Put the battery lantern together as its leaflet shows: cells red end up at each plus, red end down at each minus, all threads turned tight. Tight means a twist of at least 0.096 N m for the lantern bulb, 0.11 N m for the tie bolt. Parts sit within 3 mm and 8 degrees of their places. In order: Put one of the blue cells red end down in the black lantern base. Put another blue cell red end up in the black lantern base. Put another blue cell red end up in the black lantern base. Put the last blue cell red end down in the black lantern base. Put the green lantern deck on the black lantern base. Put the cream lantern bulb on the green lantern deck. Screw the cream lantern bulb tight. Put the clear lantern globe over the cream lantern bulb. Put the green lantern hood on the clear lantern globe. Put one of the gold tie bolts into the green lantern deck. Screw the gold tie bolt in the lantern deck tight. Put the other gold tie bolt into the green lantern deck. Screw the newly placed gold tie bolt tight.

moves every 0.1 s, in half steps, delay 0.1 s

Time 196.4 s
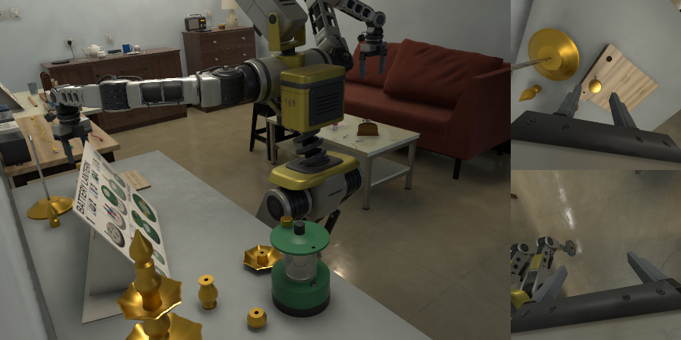C524 R615591672500600500580500560110e553507647 L345624563500600500557500582051e402562520

hold
hold
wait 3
L500500497
hold
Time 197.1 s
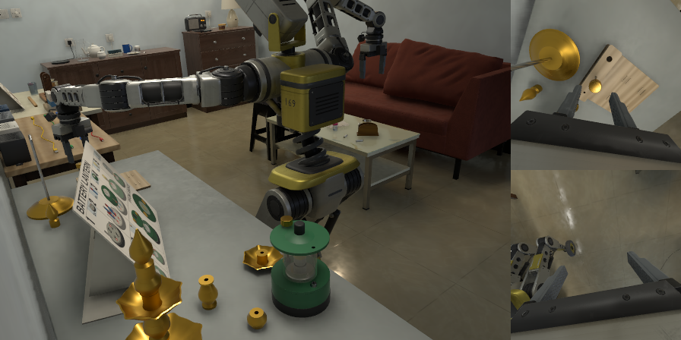C524 R615591672500600500580500560110e553507647 L345624563500600500557500582051e402562520

hold
hold
L496514501500500493492
L491526502499500486500
L494528502499500488500
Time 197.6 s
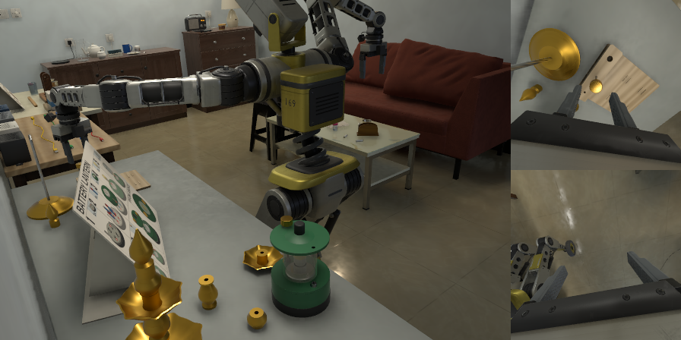C524 R615591672500600500580500560110e553507647 L344625562502600500557499582050e402563521

L498522501
L499512498
hold
hold
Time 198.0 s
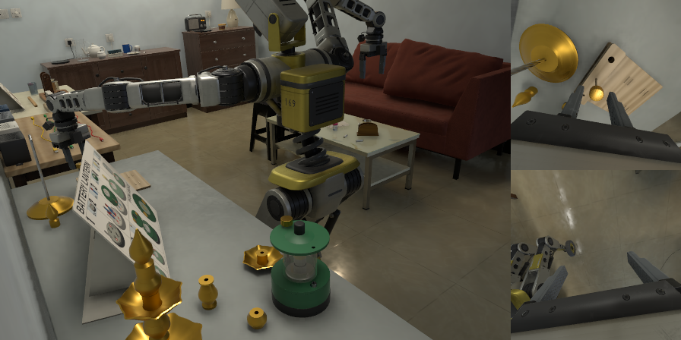C524 R615591672500600500580500560110e553507647 L343630563507600499557497582043e401565527

L500500500500500500460
L500500500500500500460
L500500500500500500464
hold
